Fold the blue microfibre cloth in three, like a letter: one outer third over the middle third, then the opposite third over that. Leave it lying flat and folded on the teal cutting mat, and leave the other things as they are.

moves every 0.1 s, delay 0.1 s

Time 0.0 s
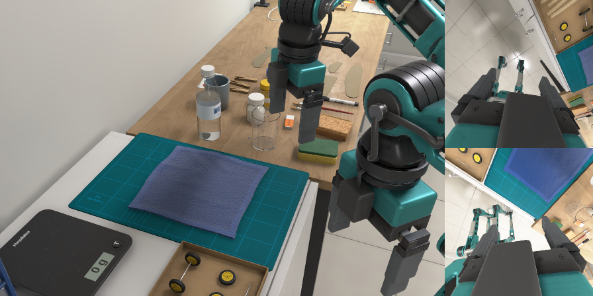C537 R525608415500600500460500592094e567555475 L538605337500600500460500592094e583560279

hold
R499500501
R496501503499502500500
R492501508498505501500e503504503
R487502513498508502500e505506506
R483504518497511502500e505510507
R478507524496513502500e506515509
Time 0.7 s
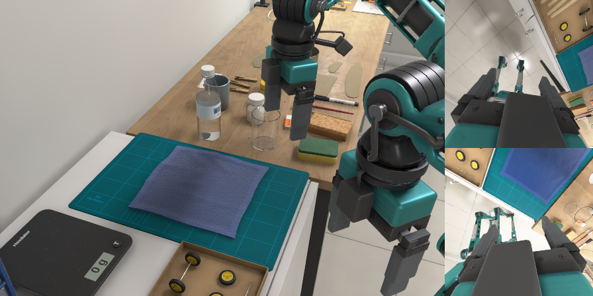C537 R520609420498600496471503596094e569558478 L538605337500600500460500592094e583560279

R476511529496515502500e506517509
R475515532496516501500e506518509
R476519534496517501500
R477523536497517500500
R478527535498517499500e499524505
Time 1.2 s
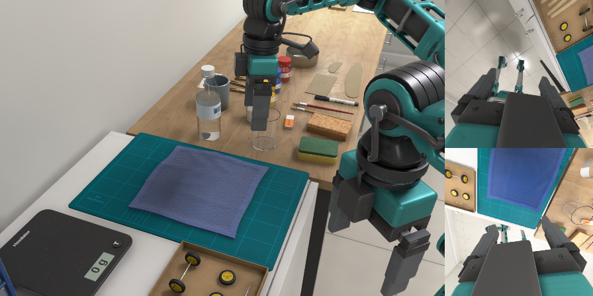C537 R506619438494599489501511599094e572569482 L538605337500600500460500592094e583560279

R480531533499516499500e498526504
R483534530500514499500e496524502
R486534527501512498500e495522501
R488533522501510497500e492520499
R489531518502508498500e491516497
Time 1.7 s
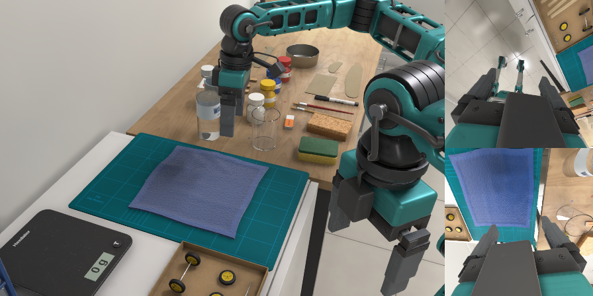C537 R498635452495599490524511596094e569582483 L538605337500600500460500592094e583560279

R491527515503507498500
R493521512503506498500
R495517509503504499500
R497512506502502499500
R498506503e497500499 Le500501500
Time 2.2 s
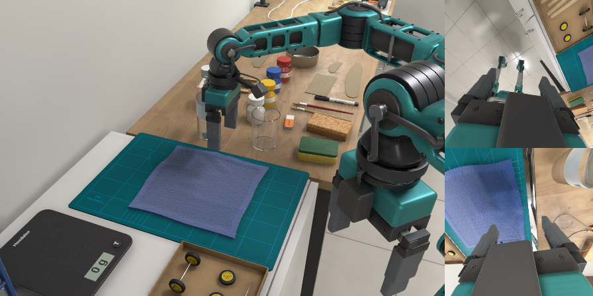C537 R493648459498600495535506593094e565589481 L538605337500600500460500592094e583560279

hold
hold
hold
hold
R501505502501501500460
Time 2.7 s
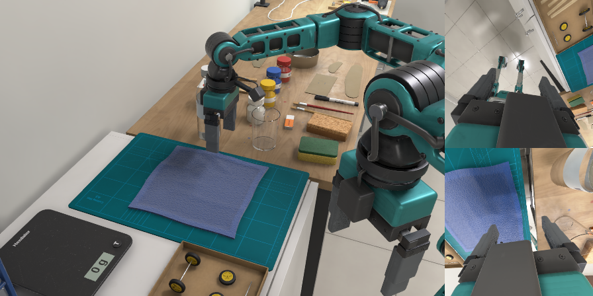C537 R493648459498600495535506593094e565588481 L538605337500600500460500592094e583560279

R502509504501501500460
R501510504500500500460
R500510502500500500460
R500510500500500500460
R500509499500500500460
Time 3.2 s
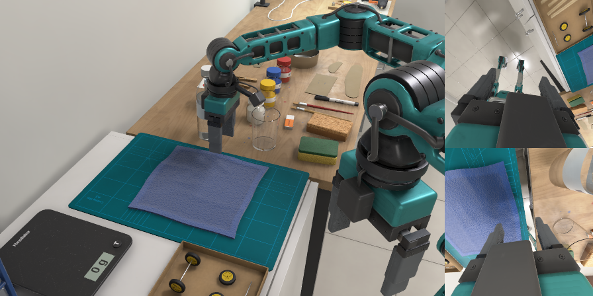C537 R493653461498600496536505593060e565588481 L538605337500600500460500592094e583560279

R500508500
R500508500
R500507500
R500506500
hold
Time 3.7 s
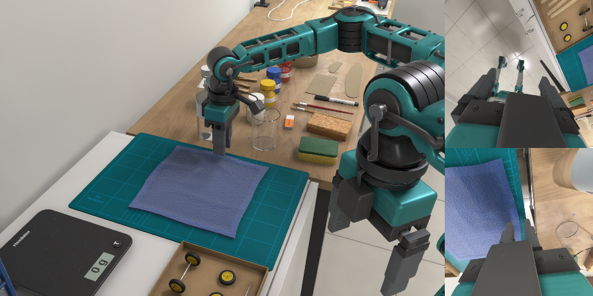C537 R493657461498600496536505593025e565589481 L538605337500600500460500592094e583560279

R500501500
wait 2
R500501500
R500503500
R500505500
R500505500
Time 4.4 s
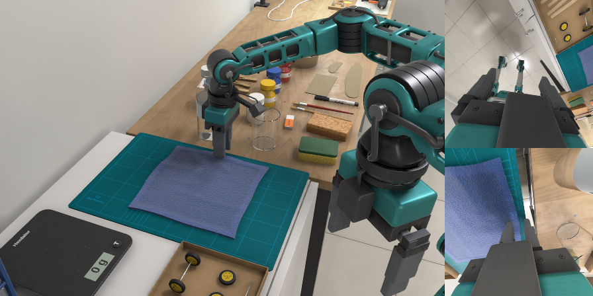C537 R493659461498600496536505593025e565590481 L538605337500600500460500592094e583560279

R500505500
R500505500
R500506500
R500506500
R500500500
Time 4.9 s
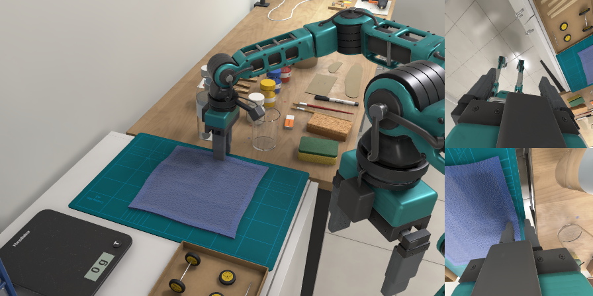C537 R493660461498600495536505593025e564590480 L538605337500600500460500592094e583560279

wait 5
R500501500
R500502500
R500503500
R500503500
R500503500500500500495
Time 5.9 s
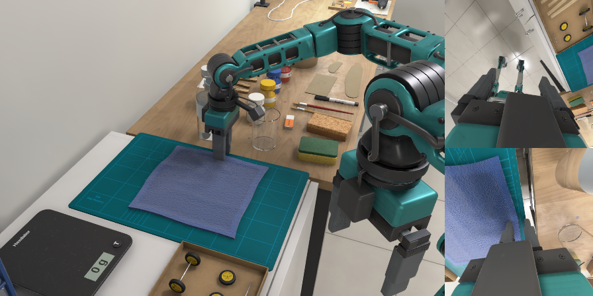C537 R493660461498600495536505593025e564590480 L538605337500600500460500592094e583560279

R499504499
R499504497500500500490
R499504498
R500504498501500499496
R499504497
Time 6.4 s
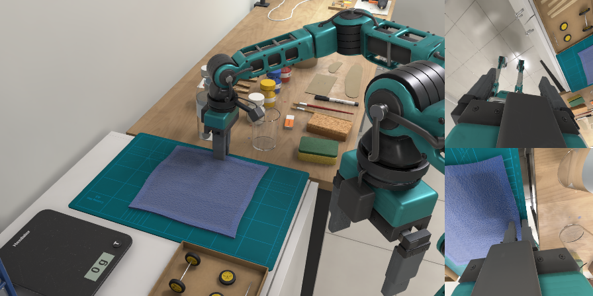C537 R493660459498600496536505593011e564591480 L538605337500600500460500592094e583560279

R499504497500500500494
R499504496500500500494
R499504495
hold
hold
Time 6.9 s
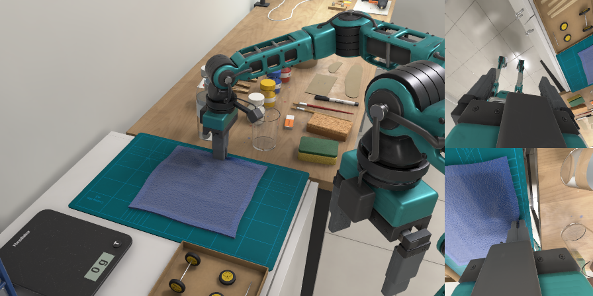C537 R492660458498600496536505593004e563592480 L538605337500600500460500592094e583560279

R500505499499500499490
hold
hold
R502506500
R500499500
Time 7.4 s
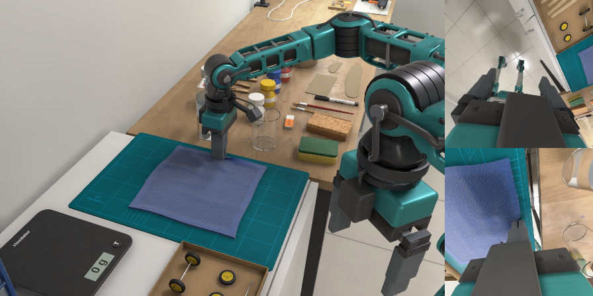C537 R492660458498600495536506593003e563592480 L538605337500600500460500592094e583560279

R500493497504499498500
R499486491507499497500
R495480480509499496500
R489480471511500496500
R485485463512500495500
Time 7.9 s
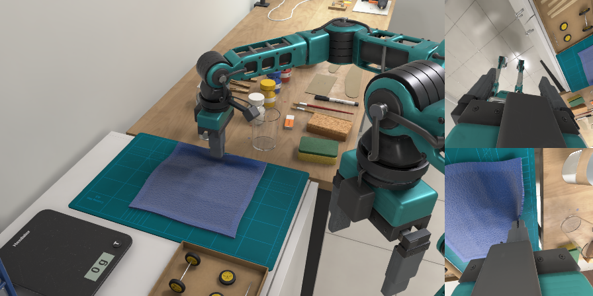C537 R490652450503600508535491593003e556597474 L538605337500600500460500592094e583560279

R484492459513500495500
R484502458514500495500
R484511460514500495500
R488516469513500495500e472506456
R492516479512500495500e481500465
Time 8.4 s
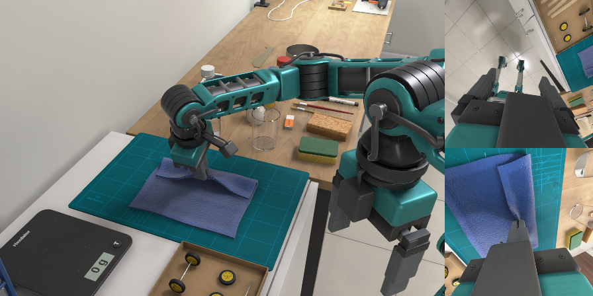C537 R482654429513594533533465588003e537605450 L538605337500600500460500592094e583560279

R496509490507500498500
hold
hold
hold
hold
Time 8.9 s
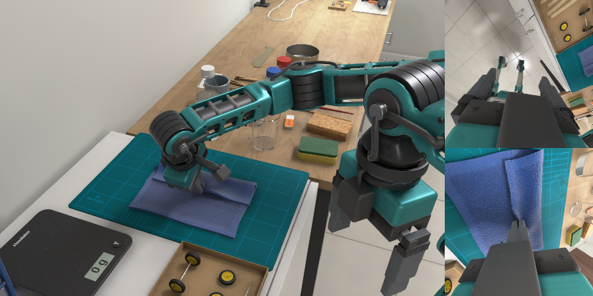C537 R481656426514591538532459585003e535605445 L538605337500600500460500592094e583560279

R500500500500500500512
hold
hold
hold
R499499500500500500516
R497492498499500500500
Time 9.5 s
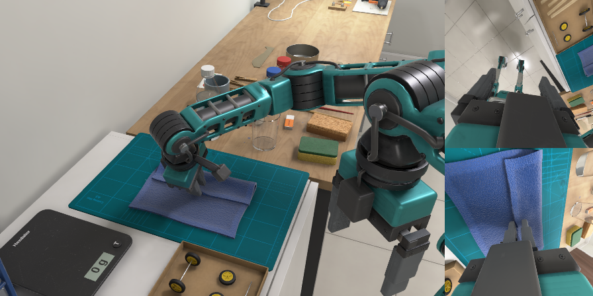C537 R481656426514591538532459585023e535605445 L538605337500600500460500592094e583560279

R495485494496500501500e497488501
R491485481492500503500
R487490468488500505500
R486496463487500505500
R487500467487500505500
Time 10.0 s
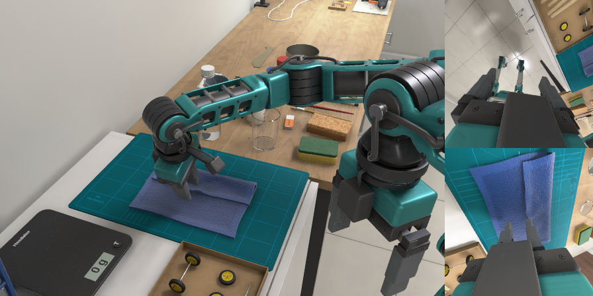C537 R475650412508598520534478591030e533601441 L538605337500600500460500592094e583560279

R490505474486500506500
R493508481487500506500
R496506490492500503500
R498502496497500501500
hold
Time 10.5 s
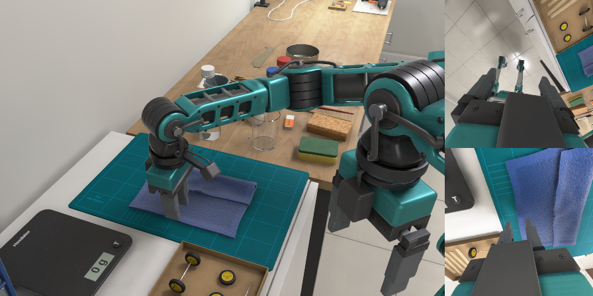C537 R472652405502600505535494593030e533603441 L538605337500600500460500592094e583560279

hold
hold
hold
R502510499
R502519498
R501520498
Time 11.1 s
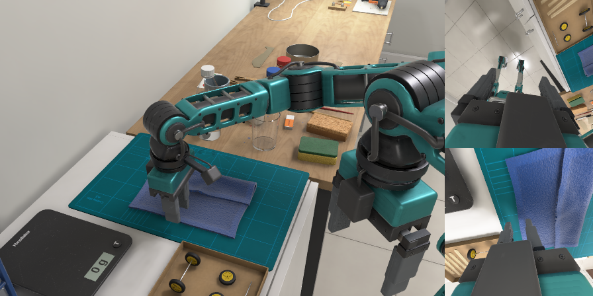C537 R473657405502600505535494593030e534605441 L538605337500600500460500592094e583560279

R501515500499500500500
R500509500
hold
hold
hold
R500502501500500500495
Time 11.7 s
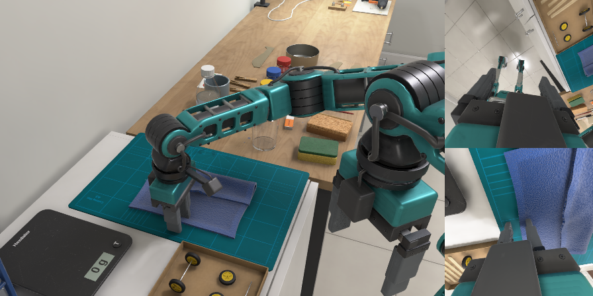C537 R473660404502600505535495593030e534606441 L538605337500600500460500592094e583560279

R501503502
R501503504500500500490
R501503503
R501504503500499500495
R502504504
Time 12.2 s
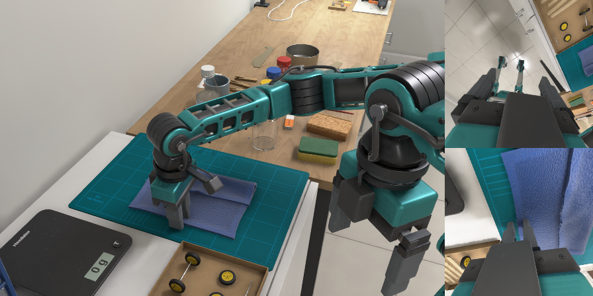C537 R473660406502600505535495594015e534606443 L538605337500600500460500592094e583560279

R502504504500500500495
R502504505
R502504504500500499495
R502504505500500499495
R502505505
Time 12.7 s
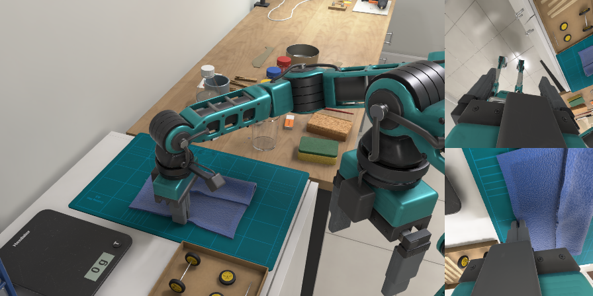C537 R474660407502600504535495594005e535606444 L538605337500600500460500592094e583560279

R501505504
hold
R501505503501500500490
hold
hold
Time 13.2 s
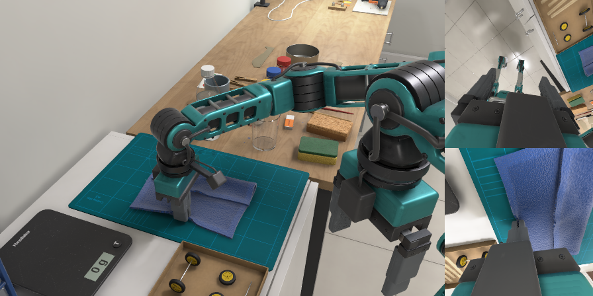C537 R474659408501600505535495594003e536606445 L538605337500600500460500592094e583560279

hold
R500493504497500500500
R502485509493500501500
R506480520489500504500
R511478530486500505500
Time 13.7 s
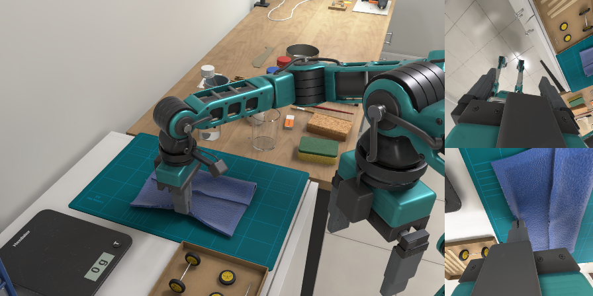C537 R475654413499600495535505594003e539604453 L538605337500600500460500592094e583560279

R515483538484500506500
R517490542483500506500
R517499544482500506500
R516508542482500506500
R513513533482500507500
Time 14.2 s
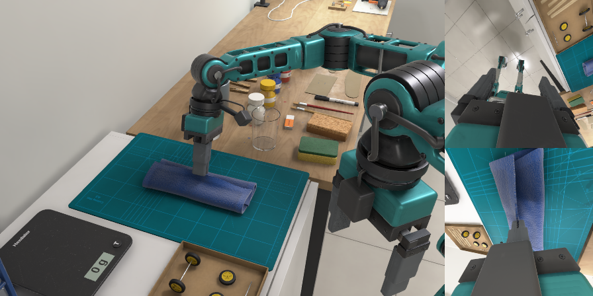C537 R484651435488593464532538587002e560594478 L538605337500600500460500592094e583560279

R509513524484501506500
R504508513490501504500
hold
hold
hold
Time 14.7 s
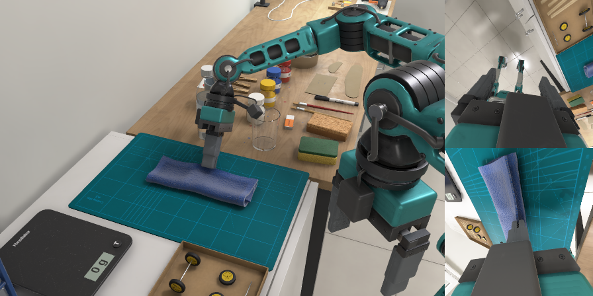C537 R486655442482585451530553580002e566589482 L538605337500600500460500592094e583560279

hold
hold
R500501499
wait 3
R500500499500500500512
hold
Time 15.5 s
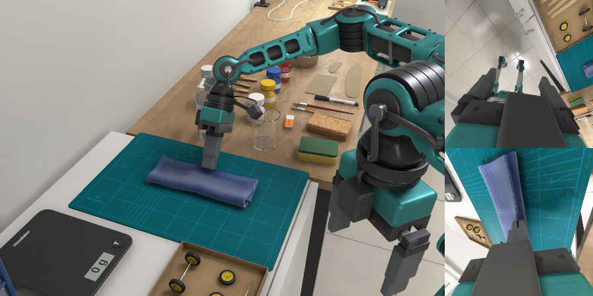C537 R486655441482585451530552580002e566589481 L538605337500600500460500592094e583560279

hold
hold
R501495502501500500516
R503487506502500500500
R504475508506499498540
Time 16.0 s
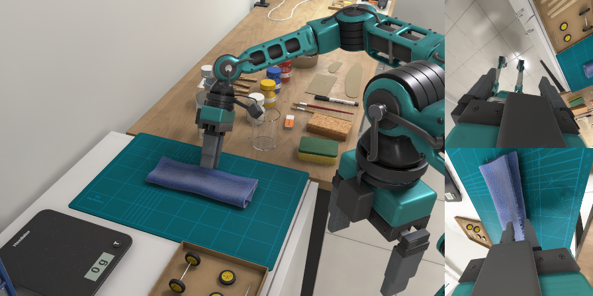C537 R487652442482586452530551580031e567587482 L538605337500600500460500592094e583560279

R503464508512499495540
R501458503516500494540
R499456498517500494540
R497458493517500493537
R495463489517500493500
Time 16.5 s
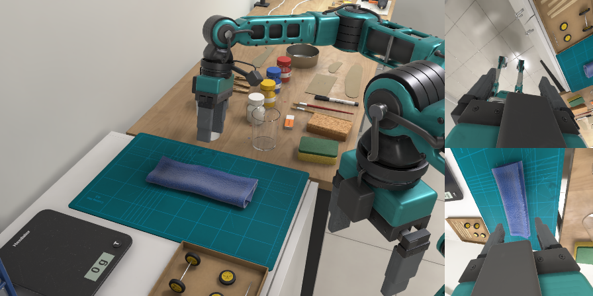C537 R487628442493598481534521592080e560591478 L538605337500600500460500592094e583560279

R496473489514500495500
R498487494
R500498499502500499500
hold
hold
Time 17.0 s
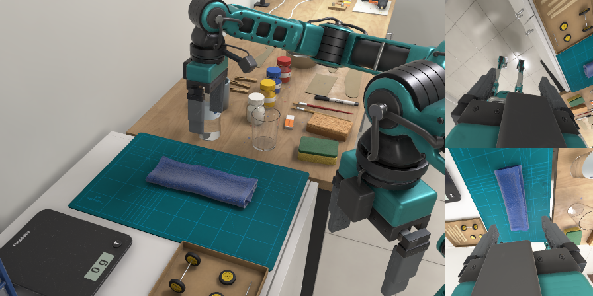C537 R486623440496599491534510593094e552594471 L538605337500600500460500592094e583560279

hold
hold
R500500501
hold
hold
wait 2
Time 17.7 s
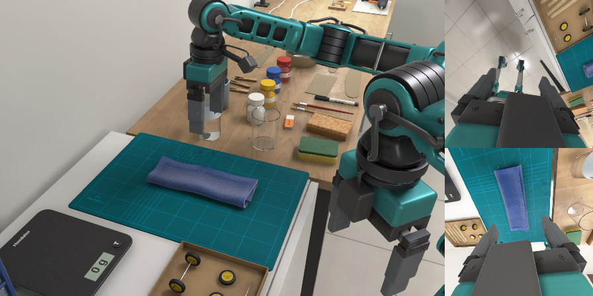C537 R486623440496599490534510593094e552594471 L538605337500600500460500592094e583560279

hold
hold
hold
hold
hold
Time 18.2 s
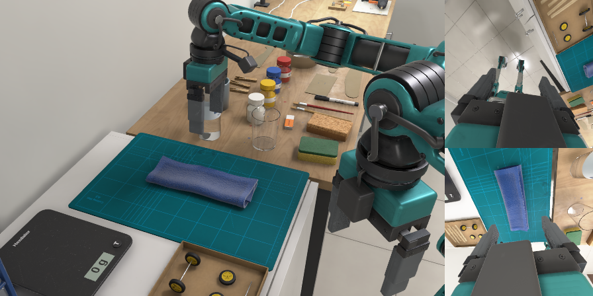C537 R486623440496599490534510593094e552594471 L538605337500600500460500592094e583560279

done
